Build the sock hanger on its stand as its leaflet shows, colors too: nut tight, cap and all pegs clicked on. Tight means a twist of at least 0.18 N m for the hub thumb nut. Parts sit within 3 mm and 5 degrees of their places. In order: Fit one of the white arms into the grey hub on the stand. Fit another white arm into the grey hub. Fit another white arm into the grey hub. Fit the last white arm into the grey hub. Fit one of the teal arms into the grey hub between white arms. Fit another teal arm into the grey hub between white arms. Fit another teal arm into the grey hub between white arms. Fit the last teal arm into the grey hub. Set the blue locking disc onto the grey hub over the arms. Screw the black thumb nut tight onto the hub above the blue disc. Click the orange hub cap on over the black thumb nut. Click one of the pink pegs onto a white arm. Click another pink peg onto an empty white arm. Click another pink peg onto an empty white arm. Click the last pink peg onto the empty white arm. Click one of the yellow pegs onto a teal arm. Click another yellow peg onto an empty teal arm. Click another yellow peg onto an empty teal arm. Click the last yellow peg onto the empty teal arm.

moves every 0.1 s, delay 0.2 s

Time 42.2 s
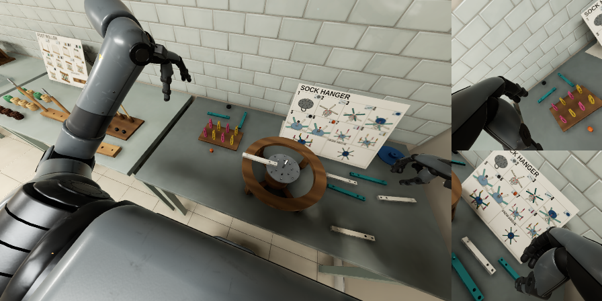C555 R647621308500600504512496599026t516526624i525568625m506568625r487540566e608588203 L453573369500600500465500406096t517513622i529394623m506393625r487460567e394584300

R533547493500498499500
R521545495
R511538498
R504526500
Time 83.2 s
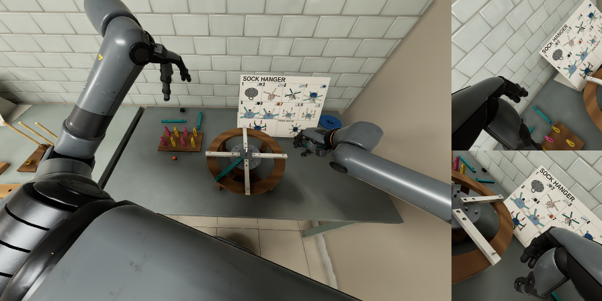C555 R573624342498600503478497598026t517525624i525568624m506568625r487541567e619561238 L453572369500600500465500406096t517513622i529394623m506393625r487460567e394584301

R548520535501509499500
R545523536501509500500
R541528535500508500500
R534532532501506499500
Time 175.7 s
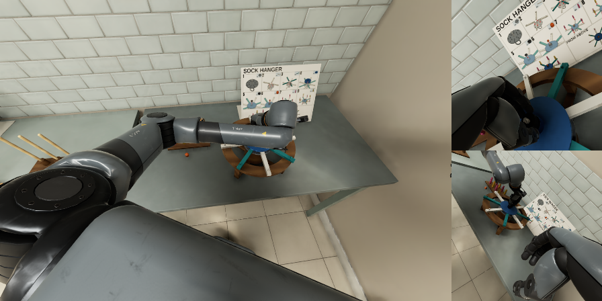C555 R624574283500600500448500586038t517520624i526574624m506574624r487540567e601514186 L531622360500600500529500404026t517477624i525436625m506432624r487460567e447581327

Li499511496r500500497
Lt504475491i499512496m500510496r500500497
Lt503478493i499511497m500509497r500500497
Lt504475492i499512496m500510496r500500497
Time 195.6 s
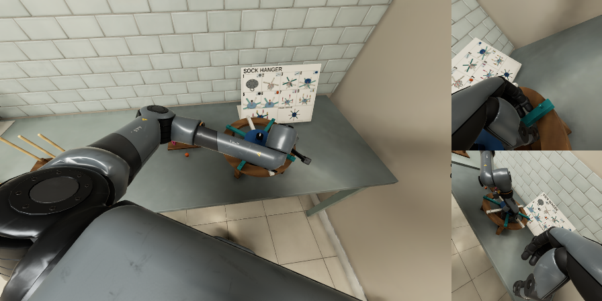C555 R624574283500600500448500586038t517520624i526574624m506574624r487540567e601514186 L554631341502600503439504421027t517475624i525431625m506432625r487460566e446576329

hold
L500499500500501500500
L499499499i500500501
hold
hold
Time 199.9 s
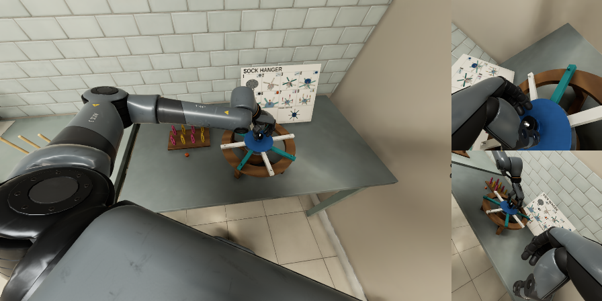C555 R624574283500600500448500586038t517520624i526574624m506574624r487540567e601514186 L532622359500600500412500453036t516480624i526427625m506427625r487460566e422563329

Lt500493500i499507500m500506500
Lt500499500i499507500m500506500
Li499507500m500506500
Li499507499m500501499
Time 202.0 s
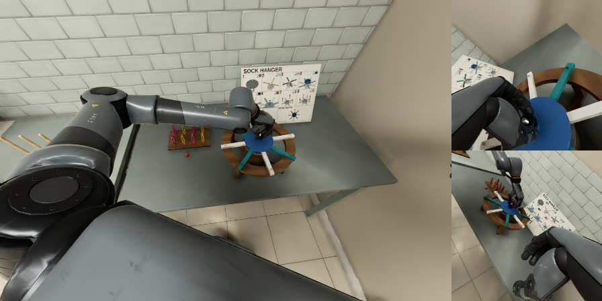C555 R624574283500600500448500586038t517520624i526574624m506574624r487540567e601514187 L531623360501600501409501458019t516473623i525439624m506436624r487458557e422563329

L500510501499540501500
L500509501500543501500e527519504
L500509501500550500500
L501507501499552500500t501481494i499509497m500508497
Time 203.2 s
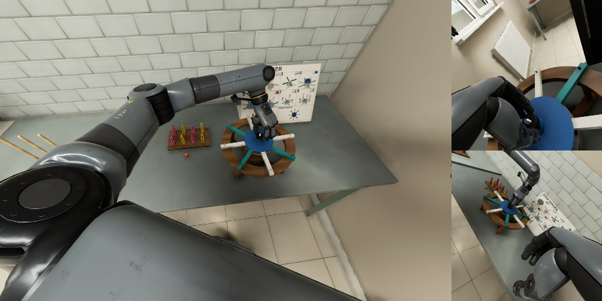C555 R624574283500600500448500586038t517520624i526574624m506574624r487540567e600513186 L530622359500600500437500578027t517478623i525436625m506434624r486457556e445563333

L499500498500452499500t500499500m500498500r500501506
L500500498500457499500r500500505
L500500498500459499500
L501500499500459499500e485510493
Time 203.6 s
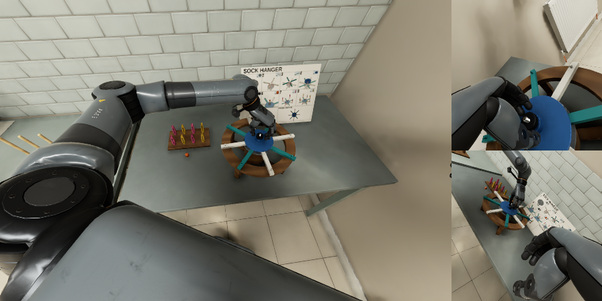C555 R624574283500600500448500586038t517520624i526574624m506574624r487540567e601514186 L530623360499600500401499517037t517481624i526427625m506428625r487460563e427560331

L501500499500459499500
R500500500 L501501499500454500500
L501501500501447500500
L501500500501443500500
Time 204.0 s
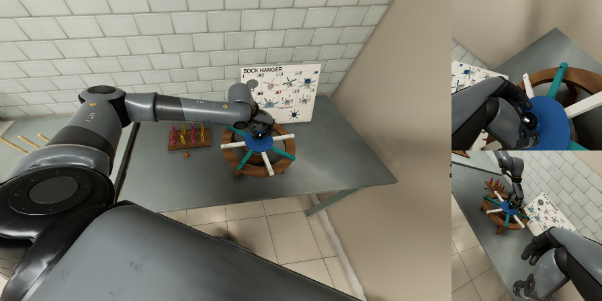C555 R624574283500600500448500586038t517520624i526574624m506574624r487540567e601514186 L530622359500600499410499457036t517480624i526427625m506427624r487460566e421563328

L501500500501442500500
L501500502501448501500e542517502
L500500503501457501500
L500500502501472501500
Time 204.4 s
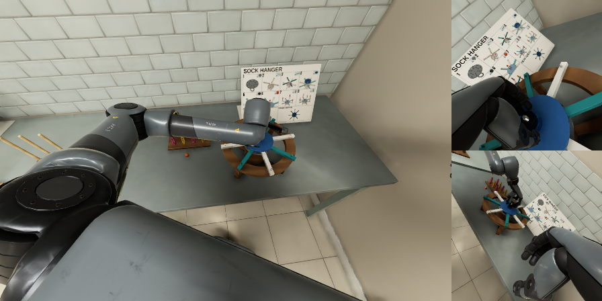C555 R624574283500600500448500586038t517520624i526574624m506574624r487540567e601514187 L531623359501600499471499404036t517480624i526427625m506427624r487459566e431575328

hold
L499499500500498501500
hold
hold
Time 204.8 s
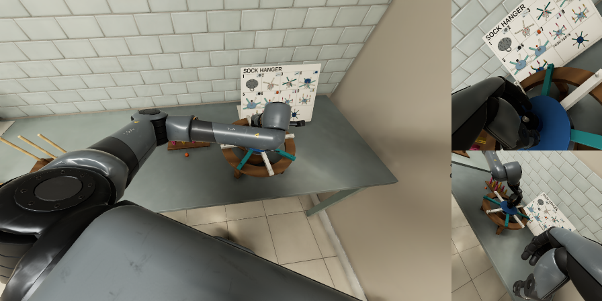C555 R624574283500600500448500586038t517520624i526574624m506574624r487540567e600514186 L531622360501600500513500401036t517480624i526427625m506427624r487459566e442578328

L500500501
L500499502t500498500i500501500m500501500
L499499502t500494500i500505500m500505500
hold
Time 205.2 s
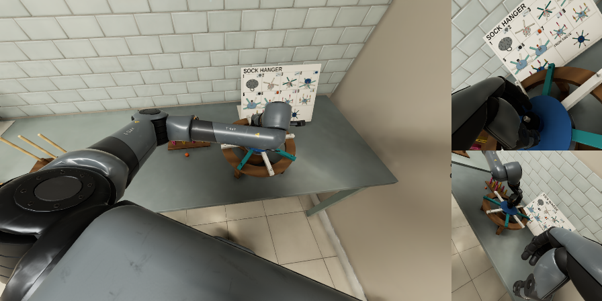C555 R624574283500600500448500586038t517520624i526574624m506574624r487540567e601514186 L530622360500600500513500401036t517480624i526427625m506427624r487459566e443578328

Lt500495500i500505500m500505500
Lt500501500i500505500m500505500
Li500505500m500505500
Li500505500m500505500
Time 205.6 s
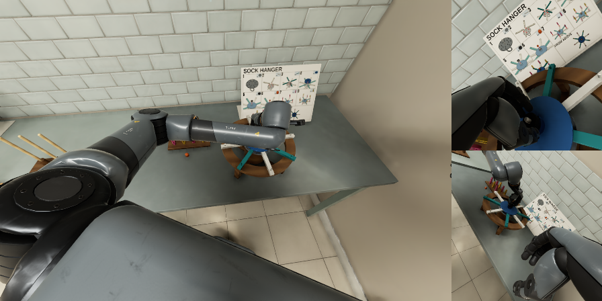C555 R624574283500600500448500586038t517520624i526574624m506574624r487540567e601514187 L530622360500600500513500401027t517476624i525432625m506432624r487459566e442578328

Li500501500m500505500
Li500499500m500505500
Lt501489498i500505499m500503499
Lt502477494i499511497m500508496r500500497
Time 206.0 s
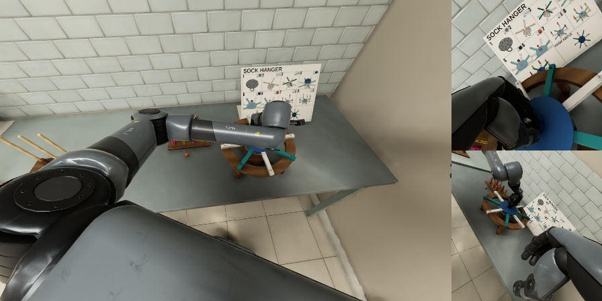C555 R624574283500600500448500586038t517520624i526574624m506574624r487540567e601514186 L530622361500600500513500401024t517478624i525436625m506438625r487459566e442578328

hold
Lt502477493i499512496m500510495r500500497
Lt503477493r500500497
Lr500500497
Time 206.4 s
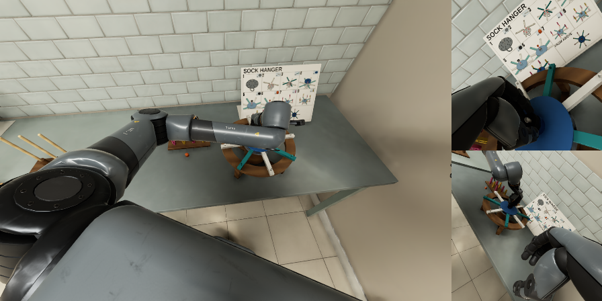C555 R624574283500600500448500586038t517520624i526574624m506574624r487540567e601514186 L530622360500600500513500401020t517475623i525437625m506439625r487459564e442578328

Lr500500497
Lr500500497
hold
L500503500r500499498
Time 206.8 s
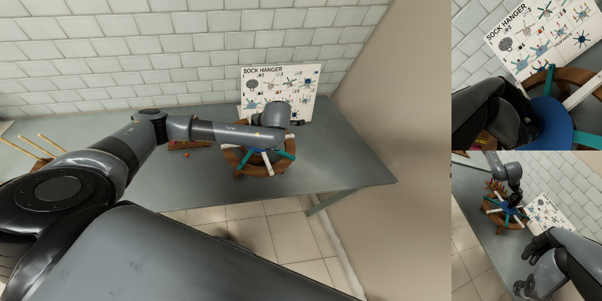C555 R624574283500600500448500586038t517520624i526574624m506574624r487540567e601514186 L530622360500600500513500401020t516474623i525437625m506439624r487459560e442578328

L501507500
L501509499500509500500t503474492i499513496m500511495r500499499
L501510499499522500500t504471490i499515495m500512494r500499499e480494501
R501501501 L502511499499536501500t505468488i499517494m500514493r500499499e469489501
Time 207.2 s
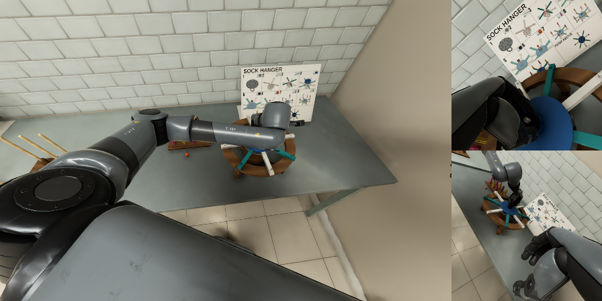C555 R624574283500600500448500586038t517520624i526574624m506574624r487540567e601514187 L531623361500600501511501401020t516474623i525437625m506439624r487458558e443579328

L501511498499546501500e463487499
L501512498499551500500e464484498
L500513498499552500500e470481498
L500512498499550501500
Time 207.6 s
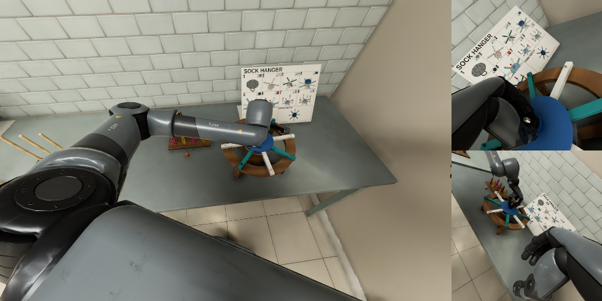C555 R624574283500600500448500586038t517520624i526574624m506574624r487540567e601514187 L531623361500600501456501410019t516474623i525437624m506439623r486457557e431573329

L500513498499546501500
L499513499498542501500e500472506
L499513499498540501500e508476507
L499512499499539501500
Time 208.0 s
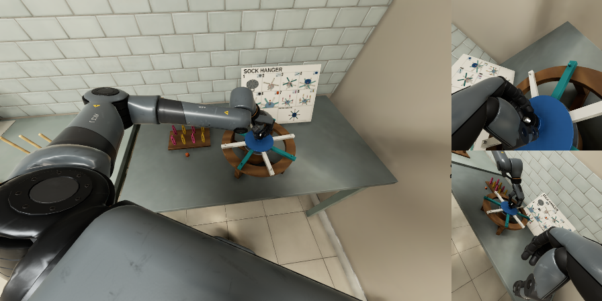C555 R624574283500600500448500586038t517520624i526574624m506574624r487540567e601514187 L531624361500600501408501461018t518474623i525437624m506441622r486457557e423563329

R501500503 L498512498499537501500t500467487m500509496
L499511498499535500500
L499510497499526500500
L499510497499513501500t496468487m500508497
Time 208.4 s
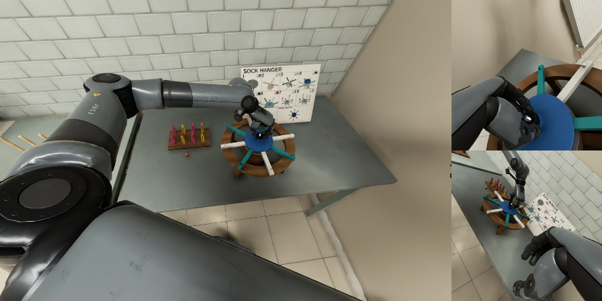C555 R624574283500600500448500586038t517520624i526574624m506574624r487540567e601514187 L531624361501600501401500516017t522474623i525436625m506443621r486457557e427556332

hold
L499509497499502501500t495469488
hold
L499510498
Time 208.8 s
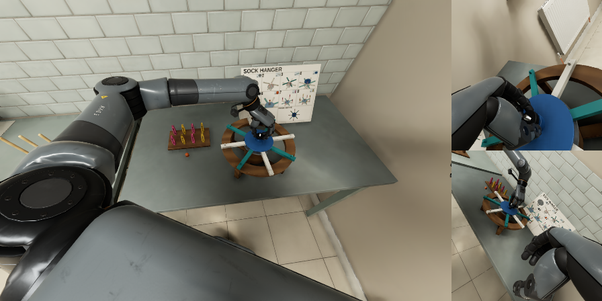C555 R624574283500600500448500586038t517520624i526574624m506574624r487540567e601514187 L531624361501600501405501532017t523473623i525436625m506443621r486457557e431559333

hold
L499510498499506501500t494469488
L499510498499515501500
L499510498500522501500
L499509498500525501500
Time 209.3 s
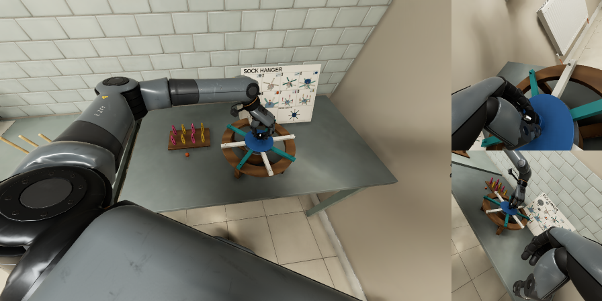C555 R624574283500600500448500586038t517520624i526574624m506574624r487540567e601514187 L531624361501600500406501535017t522473623i525436625m506443621r486457557e432559333

L499509498499520501500t499468488m500509497
hold
L499509499500504501500
hold
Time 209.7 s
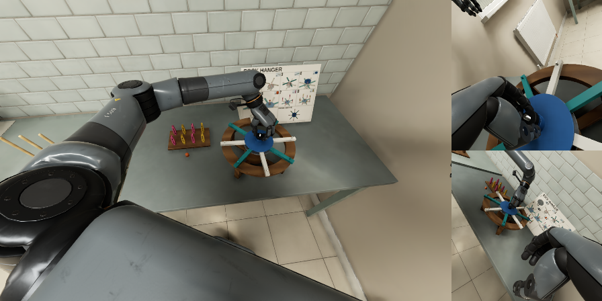C555 R624574283500600500448500586038t517520624i526574624m506574624r487540567e601514187 L531624361501600500421501561018t521474623i525436625m506443621r486457557e439561333

hold
L499501497t498483495i499509497m500504498
L499495496t499500500i500501500m500501500e497493501
L499494496t500501500i500499500m500499500
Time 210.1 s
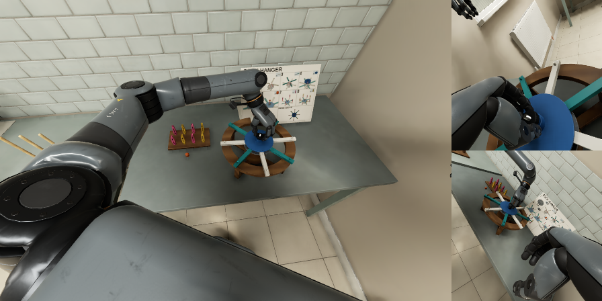C555 R624574283500600500448500586038t517520624i526574624m506574624r487540567e601514187 L531624361501600500422501563017t522474623i525435625m506443621r486457557e440562333

L499495496500498500500t500501500i500499500m500499500
L498496497500483500500t500501500i500498500m500498500
L497498498500467501500t500501500i500497500m500497500
L497500499500461500500t498505500i501493500m500489501r500501504
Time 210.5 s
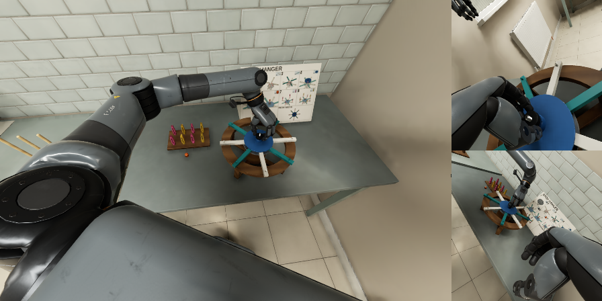C555 R624574283500600500448500586038t517520624i526574624m506574624r487540567e600513186 L530623359500600500421500562023t522477624i525434625m506442622r486457557e438559332

L498501500500461500500t496504500m500487501r500502506
L499501499499461500500t496501500m500488501r500502507
L501501498500461499500t497499500m500496501r500501505e481507493
L502500498500461499500t498499500r500500504e485532490
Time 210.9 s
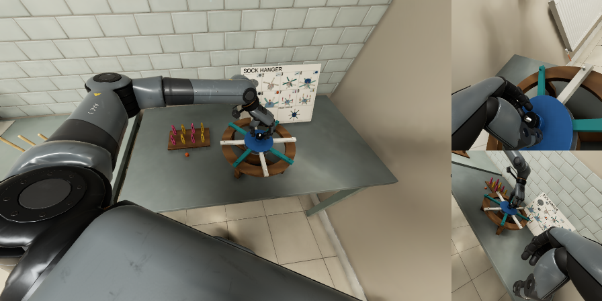C555 R624573283500600500448500586038t517520624i526574624m506574624r487540567e601514187 L530622360499600500401499513035t521481624i526428625m506431623r487459560e427556332

L502499499500461499500e493550487
R500500499 L502500501501459499500m500501500e503547488
L502500503501461500500
R500501500 L501500502501477500500
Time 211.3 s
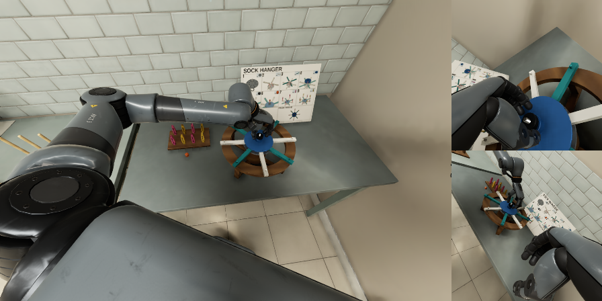C555 R624573283500600500448500586038t517520624i526574624m506574624r487540567e601514187 L530622360500600499410499457037t517480624i526426625m506426624r487460566e421566328

L500500501501492500500
hold
L499501500500500500500
hold
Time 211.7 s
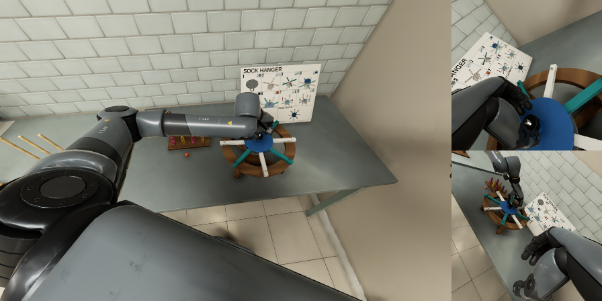C555 R624574283500600500448500586038t517520624i526574624m506574624r487540567e600514187 L531622360500600500432500427037t517480624i526426625m506427624r487459566e424575326

hold
hold
L500501500
hold
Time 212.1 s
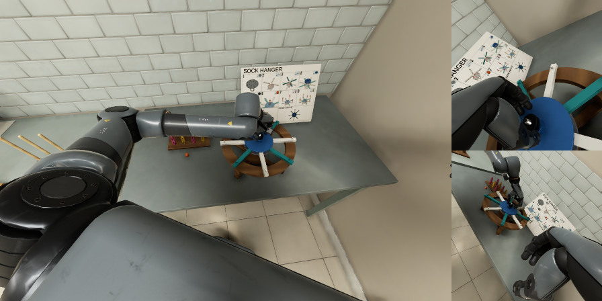C555 R624574283500600500448500586038t517520624i526574624m506574624r487540567e601514186 L531623360500600500432500427037t517480624i526426625m506427624r487459566e424575326

hold
Li500502499
L500500499t500494499i499507499m500505500
Lt500494500i499506500
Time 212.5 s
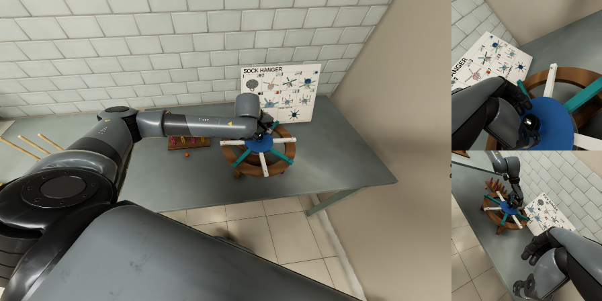C555 R624574283500600500448500586038t517520624i526574624m506574624r487540567e601514186 L531623360500600500432500427037t517480624i526427625m506427624r487459566e424575326

L499500499t500499500m500505500
Lt500502500i500504500m500505500
Lt500502500i499506500m500505500
Lm500505500
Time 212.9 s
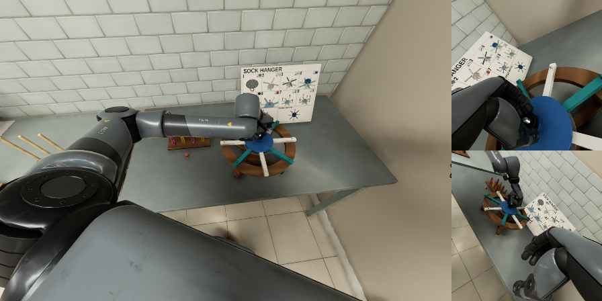C555 R624574283500600500448500586038t517520624i526574624m506574624r487540567e601514186 L531623360500600500432500427028t517477624i525433625m506432624r487459566e424575326

Li500501500m500505500
Lm500505500
L499499500t501489498i500506498m500503498
L499499499t502478495i499512497m500508496r500500497
Lt502475493i499513496m500510495
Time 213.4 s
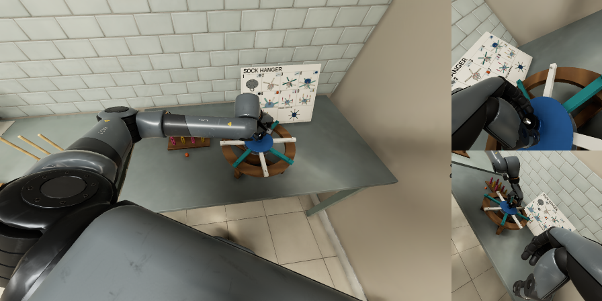C555 R624574283500600500448500586038t517520624i526574624m506574624r487540567e601514186 L531623360500600500432500427025t517479624i525437625m506438625r487459566e424575326

Lr500500497
L500499500t502476493i499514495m500512495r500500497
Lt502475493i499515495m500513495r500500497
L500500500t502473491i499516494m500514494r500500497
